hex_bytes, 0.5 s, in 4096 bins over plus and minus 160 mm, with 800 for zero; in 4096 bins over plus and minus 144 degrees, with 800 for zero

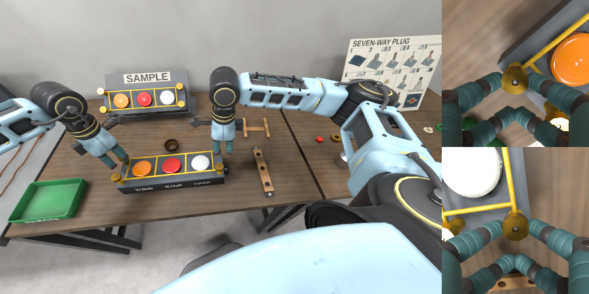R 7 431 316, 0 100 0, 2 0 100, 19, tips 18 -17 130, 19 18 131, -19 5 127, -19 -7 127. L -320 432 267, 0 100 0, 82 0 -57, 19, tips 19 17 131, 19 -18 131, -19 -6 127, -19 6 127. Base. Camera 525, 0 80 60, 100 0 0

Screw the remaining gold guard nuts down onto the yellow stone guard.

85A7497FD7FC802ABEF657FA7B782380687283380082580A8007D68108537498057FF800AC0F5680284F8248007918388007CF81B800824816800800800
